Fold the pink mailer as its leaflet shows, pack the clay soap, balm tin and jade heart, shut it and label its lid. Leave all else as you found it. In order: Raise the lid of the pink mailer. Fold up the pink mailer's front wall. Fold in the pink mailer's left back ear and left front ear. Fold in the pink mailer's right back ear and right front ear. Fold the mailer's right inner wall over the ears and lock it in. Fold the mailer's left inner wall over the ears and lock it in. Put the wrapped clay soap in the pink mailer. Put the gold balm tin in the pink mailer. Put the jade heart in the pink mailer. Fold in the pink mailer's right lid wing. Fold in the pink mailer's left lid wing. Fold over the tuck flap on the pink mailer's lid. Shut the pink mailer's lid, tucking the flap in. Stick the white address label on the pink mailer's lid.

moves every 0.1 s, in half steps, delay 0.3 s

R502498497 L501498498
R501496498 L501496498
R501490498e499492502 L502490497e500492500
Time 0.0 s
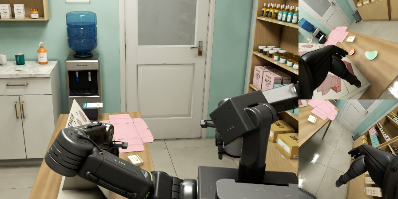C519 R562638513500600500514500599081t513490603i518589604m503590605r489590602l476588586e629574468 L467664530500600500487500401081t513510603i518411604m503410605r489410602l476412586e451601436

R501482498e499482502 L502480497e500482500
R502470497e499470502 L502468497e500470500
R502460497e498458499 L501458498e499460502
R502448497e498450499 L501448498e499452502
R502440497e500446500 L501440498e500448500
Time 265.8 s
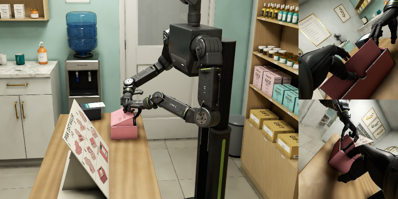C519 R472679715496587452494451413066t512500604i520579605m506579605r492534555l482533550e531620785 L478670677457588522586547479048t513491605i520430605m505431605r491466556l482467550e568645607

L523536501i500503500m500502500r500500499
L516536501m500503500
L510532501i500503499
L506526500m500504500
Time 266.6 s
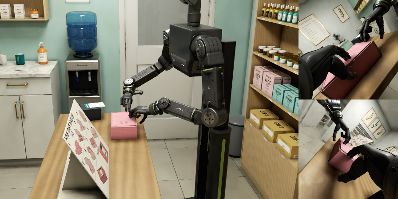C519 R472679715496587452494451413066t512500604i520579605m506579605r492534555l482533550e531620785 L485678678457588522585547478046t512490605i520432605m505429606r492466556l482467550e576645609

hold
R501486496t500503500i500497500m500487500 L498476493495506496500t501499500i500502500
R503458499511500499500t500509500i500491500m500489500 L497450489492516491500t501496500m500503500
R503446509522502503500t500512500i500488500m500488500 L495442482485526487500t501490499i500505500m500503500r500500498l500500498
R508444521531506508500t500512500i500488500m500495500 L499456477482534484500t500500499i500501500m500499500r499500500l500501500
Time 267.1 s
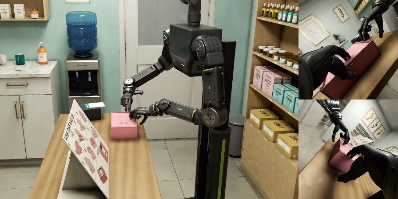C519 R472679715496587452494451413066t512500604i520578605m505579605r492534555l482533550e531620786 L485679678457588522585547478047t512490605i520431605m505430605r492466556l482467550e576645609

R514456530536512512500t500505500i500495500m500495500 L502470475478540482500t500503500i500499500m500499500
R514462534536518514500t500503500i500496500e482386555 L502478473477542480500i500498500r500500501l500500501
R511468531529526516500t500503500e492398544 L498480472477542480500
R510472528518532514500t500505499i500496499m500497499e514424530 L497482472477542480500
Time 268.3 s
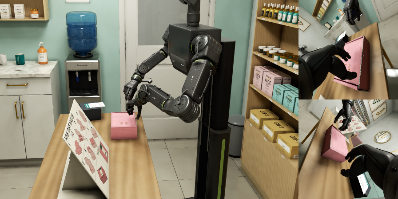C519 R473664727471594481460471413033t512517605i520562605m505562605r492534555l482533550e548599797 L481667663493600504562508422044t513489605i520432605m505432605r492466555l482467550e535620578

R498496518480542510500 L430490431487526489500
R496496518479540512500
R494498517477538513500 L490496486
R493500517478536516500e494484513
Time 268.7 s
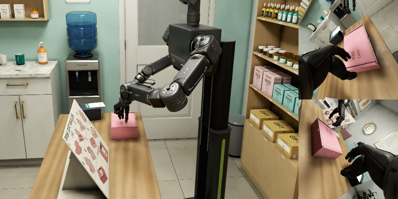C519 R472663730462590480443460428033t512517605i520563605m505562605r492534555l482533550e562606789 L466665647503600492544492410044t513489605i520432605m505432605r492466555l482467550e523608576

R490502518477536518500e476480524
R488502517475534519500e476492515 L500500500
R484504518474530521500
R482506517473528525500
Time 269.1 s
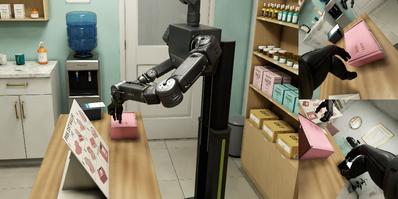C519 R471663733451584479433448448033t512517605i520563605m505562605r492534555l482533550e563604790 L463665644504599491540490409044t513489605i520432605m505432605r492466555l482467550e522607576

R478512516472522529500
R472516516473518531500
R462522513472508533500
R453526514474500536500
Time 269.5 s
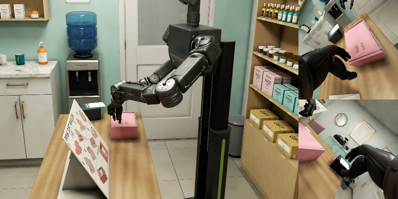C519 R467663736437574477433433469033t512517605i520563605m505562605r492534555l482533550e559606791 L463665645504599490540490409044t513489605i520432605m505432605r492466555l482467550e522607576

R444534511474488534500
R436540511477480531500
R429544506481472521500
R429544504481468513500
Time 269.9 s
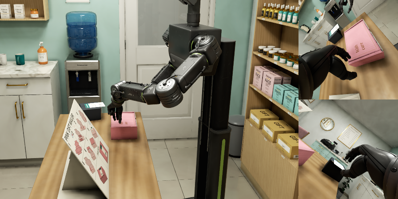C519 R460666738423556469446417483033t512517605i520563605m505562605r492534555l482533550e549614789 L463665645504599490540490409044t513489605i520432605m505432605r492466555l482467550e522607576

R449530500488476505500
R473516500494486500500
hold
hold
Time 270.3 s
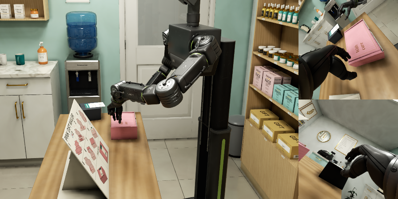C519 R448673739423541452459410487033t512517605i520563605m505562605r492534555l482533550e532622784 L463665645504599490540490409044t513489605i520432605m505432605r492466555l482467550e522607576

hold
hold
hold
hold
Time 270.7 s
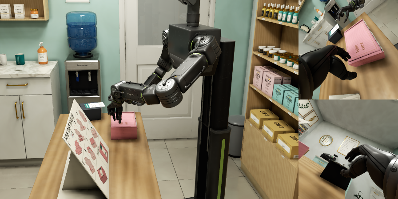C519 R446675738425541448460409487033t512517605i520563605m505562605r492534555l482533550e531622784 L463665645504599490540490409044t513489605i520432605m505432605r492466555l482467550e522607576

L504498499
hold
hold
L504498499
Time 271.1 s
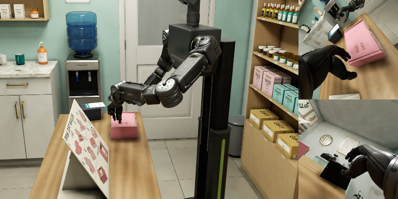C519 R446675738425541448459410487033t512517605i520563605m505562605r492534555l482533550e531622784 L463665645504599490540490409044t513489605i520432605m505432605r492466555l482467550e522607576

hold
hold
R478502491t500503500i500498500m500498500
R455504483t500505500i500496500m500495500
R440504478t500505500i500496500
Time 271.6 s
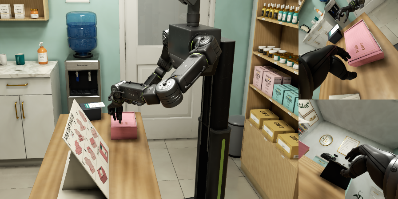C519 R446675739425541448459410487033t512517605i520563605m505562605r492534555l482533550e531622784 L463665645504599490540490409044t513489605i520432605m505432605r492466555l482467550e522607576

R442504479t500505500i500496500m500495500
R453502483t500504500i500496500m500495500
R466500487t500504500i500496500m500495500
R482496492t500504500i500496500m500495500
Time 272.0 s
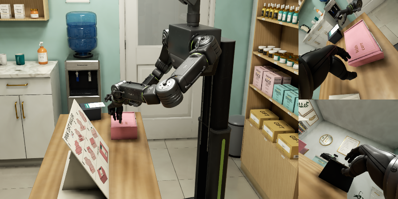C519 R438676736425541448460409487023t513522605i520558605m505557605r492534555l482533550e526625780 L463665645504599490540490409044t513489605i520432605m505432605r492466555l482467550e522607576

Rt500504500i500496500m500495500
R498498499t500504500i500496500m500495500
Rt500505500i500496500m500495500
Rt500505500i500496500m500495500
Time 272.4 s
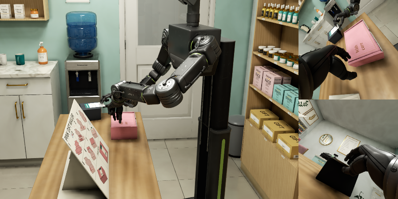C519 R433676734425541448459410487013t513526605i520553605m505551605r492534555l482533550e523627778 L463665645504599490540490409044t513489605i520432605m505432605r492466555l482467550e522607576

R503498499t500505500i500495500m500495500
Rt500505500i500495500m500500499
Rt500505500i500495500m500501499
Rt500500499i500495500
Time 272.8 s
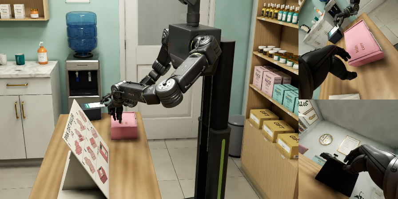C519 R433676734425541448460410487003t513532605i520549605m505547606r492534555l482533550e523627778 L463665645504599490540490409044t513489605i520432605m505432605r492466555l482467550e522607576

R501498498499500502500t500506498i499498499m500495499
Rt501514494i498494497m500491497r500500498l500500498
Rt502523490i498492495m499489495
Ri498491495m499489494r500500497l501500498
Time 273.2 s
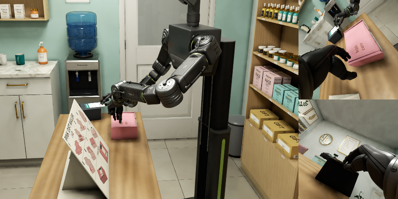C519 R433676734425541448460409487000t513533605i520545606m505547605r492534555l482533550e523627778 L463665645504599490540490409044t513489605i520432605m505432605r492466555l482467550e522607576

Rt503521490m499488494l501501498
Rt503519491r500500498
Rm498488494r500500498l500500498
R501496496r500500498l500500498
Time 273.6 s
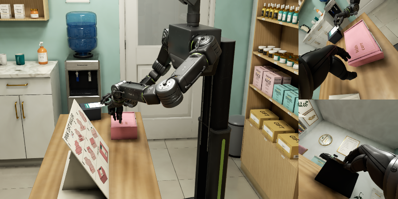C519 R433675734425540448460409487000t513536604i520544604m506546605r492534552l483533548e523627777 L463665645504599490540490409044t513489605i520432605m505432605r492466555l482467550e522607576

R496488494i498492497m496488493r500500498
R495472496
R498452499r500500498l500501498
R510428503
R527406509i497491496m503491495r500501498e530436562
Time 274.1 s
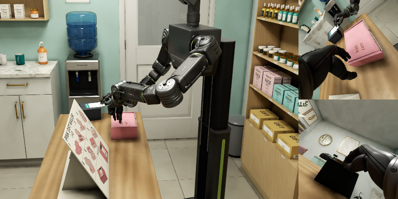C519 R433674734425540448460409487000t512537604i520544604m504545605r492534550l482533545e523626778 L463665645504599490540490409044t513489605i520432605m505432605r492466555l482467550e522607576

R546396500500502500500 L504498499500500500500
R559400479500504500500
R567422448500506500500i499489495r500501499l500501499
R569452417500510500500
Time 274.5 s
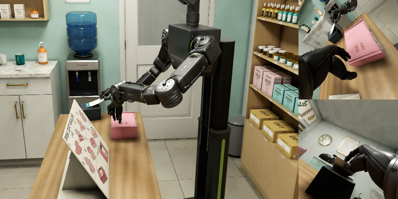C519 R434663735425541449460409487000t513537604i519545605m503544604r492534548l482534543e527618787 L463665645504599490540490409044t513489605i520432605m505432605r492466555l482467550e522607576

R568478394500512500500
R570494382499514497500t500518492r499501500
R571500378499514497500e584576416
R571500378501516498500e584572403
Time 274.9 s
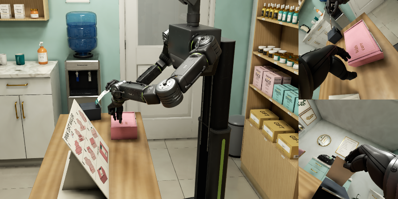C519 R444652727423542452458410488000t514537604i521545605m505544604r492535547l482535543e539618787 L463665645504599490540490409044t513489605i520432605m505432605r492466555l482467550e522607576

R571500378501516498500
R573502379501516498500
R575504379499516496500
R576506382499516496500
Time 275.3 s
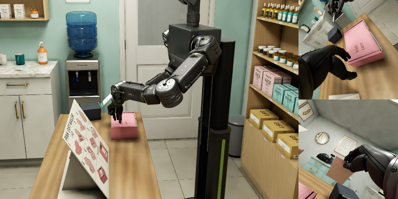C519 R455652707419543459456411492000t514537604i521545605m505544604r491536547l482535542e553630772 L463665645504599490540490409044t513489605i520432605m505432605r492466555l482467550e522607576

R566504401499514497500e550520409
R543502438
R519500473
hold
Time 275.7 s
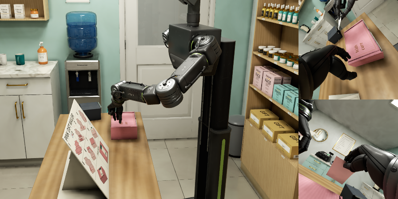C519 R467653688417545468454412497000t514537604i521545605m505544604r491536547l482535542e566636753 L463665644504599490540490409044t513489605i520432605m505432605r492466555l482467550e522607576

hold
hold
Rt499518492m499492496
hold
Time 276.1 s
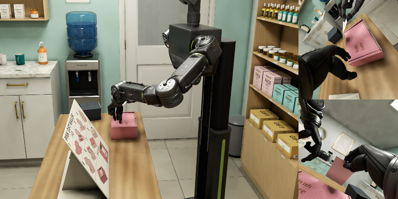C519 R470653683416545470453412498000t514537604i521545605m505544604r491536547l482535542e567636751 L463665644504599490540490409044t513489605i520432605m505432605r492466555l482467550e522607576

R504504501
R508516502t499518491m500490495
R512526502
R512532502
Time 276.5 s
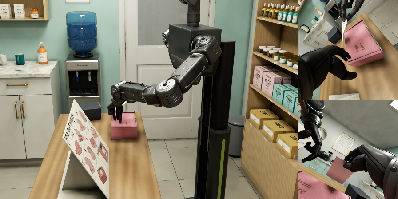C519 R470653683416545470453412498000t513537604i521544605m504544605r491536547l482535542e567636751 L463665644504599491540490409044t513489605i520432605m505432605r492466555l482467550e522607576

R514536502
R520540502
R524542504m503490494
R527544502
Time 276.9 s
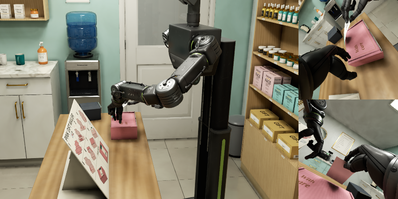C519 R472657683416545470454411498000t513536604i521544605m502543604r491536547l482535542e566637752 L463665644504599491540490409044t513489605i520432605m505432605r492466555l482467550e522607576

R525544502
R522542503i496490495m498493496
R518540504
R514536502
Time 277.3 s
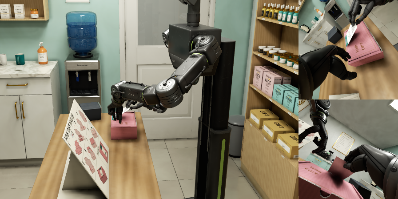C519 R475664683416545469454411498000t513536604i521544605m507544604r491536547l482535542e565637752 L463665644504599491540490409044t513489605i520432605m505432605r492466555l482467550e522607576

R510528501
R506518500m499491495
hold
R504502501
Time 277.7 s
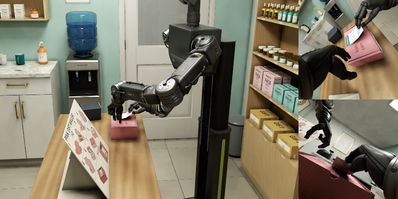C519 R478671684416545469454411498000t512537604i518544604m505544605r491536547l482535542e563638752 L463665644504599491540490409044t513489605i520432605m505432605r492466555l482467550e522607576

hold
hold
Rt500517492i499490496m500490494
hold
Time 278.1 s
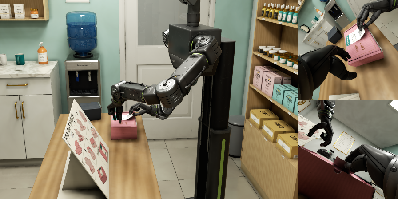C519 R478672684416545469453412498000t512537604i518544604m504544605r491536547l482535542e563638752 L463665644504599491540490409044t513489605i520432605m505432605r492466555l482467550e522607576

R501500503
Rt501518492m503489493
hold
hold
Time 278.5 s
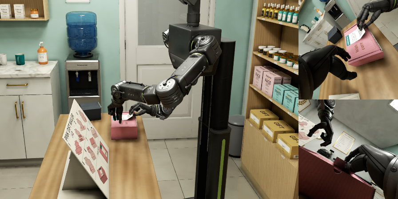C519 R478672684416545469453412498000t511536604i519544605m501544604r491536547l482535542e563638752 L463665644504599491540490409044t513489605i520432605m505432605r492466555l482467550e522607576

Rt500518492m500491495
hold
Rm499492496
L502500520
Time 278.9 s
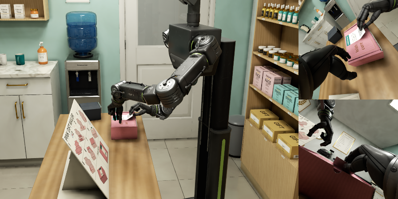C519 R478672684416545469453412498000t512536604i519544605m506544604r491536547l482535542e563638752 L463665644504599491540490409044t513489605i520432605m505432605r492466555l482467550e522607576

L501504555
L499508588
L498510609
L497512613
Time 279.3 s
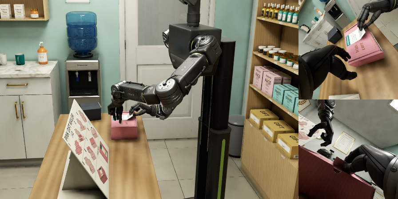C519 R478672684416545470453412498000t512536604i519544605m507544604r491536547l482535542e563638752 L463665647504599491540490409044t513489605i520432605m505432605r492466555l482467550e521608578

L500514611
L500522599
L499532580
L499536556
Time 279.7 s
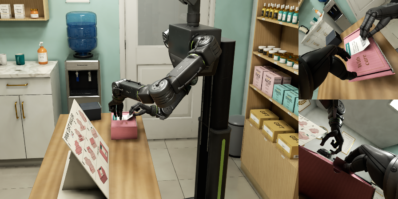C519 R478672684416545470453412498000t512536604i519544605m507544604r491536547l482535542e563638752 L462667665504599490540489409044t513489605i520432605m505432605r492466555l482467550e514612589

L500530532
L502522513
L501516503
L503512499
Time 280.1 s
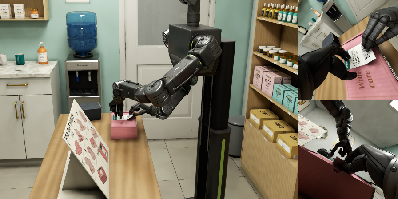C519 R478672684416545470453412498000t512536604i519544605m507544604r491536547l482535542e563638752 L462672675504599490540489409044t513489605i520432605m505432605r492466555l482467550e511615599

Lm500499501
hold
R502498501t501518492i498491496m497491495 Lm500498501
L501510496
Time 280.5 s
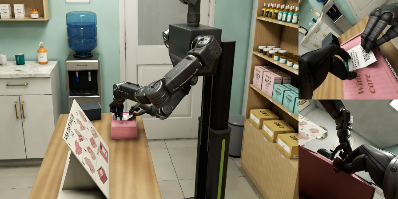C519 R478672684416545470453412498000t512536604i519544605m507544604r491536547l482535542e563638752 L462674676503600491540491409043t513489605i520433605m505434604r492466555l482467550e511616600

Li500498501m500497502
hold
Rt501514494i499493497m500493496 Lm500496502
Rt500505498i500498499m500497499 Li500497500
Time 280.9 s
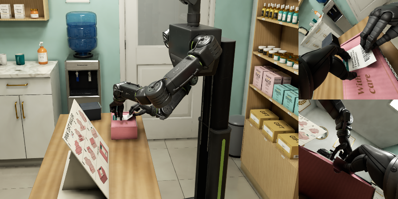C519 R478672684416545470453412498000t512536604i519544605m505544604r491536547l482535542e563638752 L462674676503600492540491409043t513489605i520434605m505434605r492466555l482467550e511616599

R501498503t500499500i500501500m500501500
R501496503t500499500i500501500 Lm500495502
R501494503t500498500i500502500m500502500 Li500497500
R499490502t500498500i500503500m500503500
R499486502t499494500i500506500m500506500r500499501l500499501 Li500497500m500494502
R497484501t499488499i500510500m500510500r500500503 Li500497500
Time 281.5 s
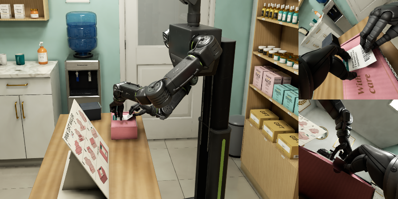C519 R478672684416545469453412498000t513534604i519545605m505545605r491536547l482535542e563638752 L462674676503600492540491409043t513489605i520433605m505434605r492466555l482467550e511616599

R500484500t499488499m500509501r500499503l500498504
R502486501t500491499i500506501r500498504 Lm500493502
R504488501t500495499r500499505l501499505
R508492502m500501500r500499504 Lm500493503
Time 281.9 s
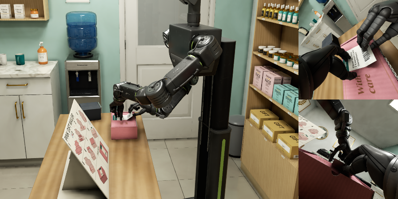C519 R478670684416545470453412498016t513524605i519553605m505553605r491535549l481534543e564637752 L462674676503600492540491409044t513489605i520432605m505434605r492466555l482467550e511616599

R510496501t500501499r500500503l501500503
R514498502t500503500 Li501497501m500492503
R515498501t500505500
R516498501t500505500 Li501498501m500491503
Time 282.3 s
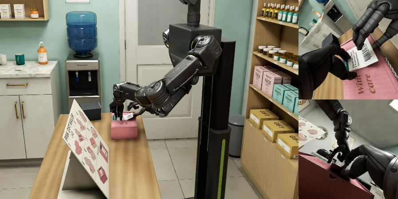C519 R477669684416545470454411498029t512515604i519557606m505557605r491534554l482533549e564637753 L462674676503600492540491409044t513489605i520432605m505434605r492466555l482467550e511616599

R516498501t501506500
R516498503t501506499 Li500499500m499491502
R518498504t502506499 Lm499490502
hold
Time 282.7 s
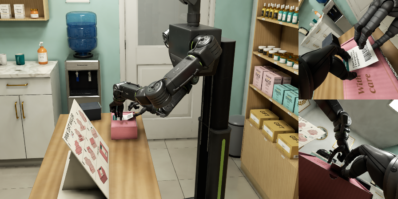C519 R479669684416545470454411498026t511518605i519557606m505557605r491534555l482533550e565637753 L462673676503600492540491409044t513489605i520432606m506434605r492466555l482467550e511616599

Rt502505499
Li500499499
Rt501503500
Rt500499501 Li500500499
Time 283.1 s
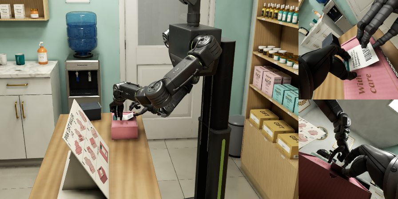C519 R480669685416545470454411498024t512521605i519557606m505557605r491534555l482533550e566636753 L462673676503600492540491409045t513489605i520432606m505432605r492466555l482467550e511616599

R498500499t499497501 Li500501500
hold
hold
R496500499
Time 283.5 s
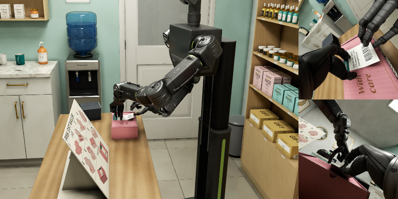C519 R481669685416545470453412498021t513523605i519557606m505557605r491534555l482533550e566636753 L462673676503600492540491409045t513489605i520431605m505432605r492466555l482467550e512616599

hold
R496500499
Lm501493502
hold
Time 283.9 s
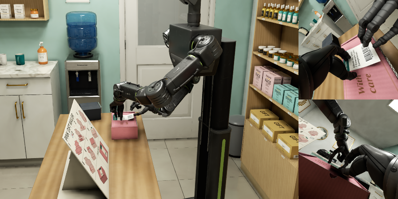C519 R481669685416545470453412498023t513521605i519557606m505557605r491534555l482533550e566636753 L462674676503600492540491409045t513489605i520432605m505432605r492466555l482467550e512616599

Rt500500499
Lm501493503
R500500500
R506500500 Lm500494503
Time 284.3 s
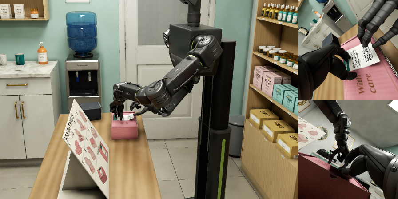C519 R481668684416545470453412498023t512521605i519557606m505557605r491534555l482533550e566636753 L462674676503600491540491409045t513489605i520432605m505432605r492466555l482467550e512616599

R513500500
R516500501
R524504504501500498500
R537510503502502494500t500500501e518488508
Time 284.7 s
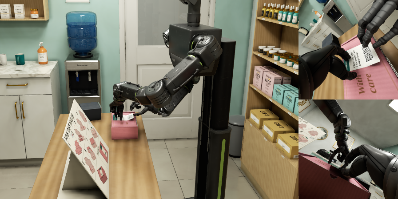C519 R481669684416545470453412498023t513521604i519557606m505557605r491534555l482533550e567636753 L462673676503600492540491409045t513489605i520432605m505432605r492466555l482467550e511616599

R547524505505502485500
R543546503506502475500
R537564503509502465500 L505510497
R528576503511504459500e524492485 L511508497m501493502e499496497
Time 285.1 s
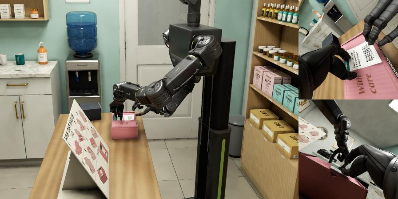C519 R486669685417547470452412498023t512521604i519557606m505557605r491534555l482533550e569634754 L462673676503600492540491409045t513489605i520432605m505432606r492466555l482467550e511616599

R516568501510504463500e510498489 L525508500
R498546499507502473500e497504491 L548508501
R486524498 L568510505
R487508500 L582510506m502497501
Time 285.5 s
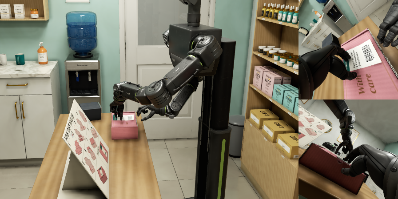C519 R492680686427563474436423494023t512521605i519557606m505557605r491534555l482533550e573632752 L462673676502600491540491409045t513489605i520432605m504431606r492466555l482467550e512616599

L587510505m502499501
L587510505m502500501
Rm500502501 L561502507m502502500
L512486514
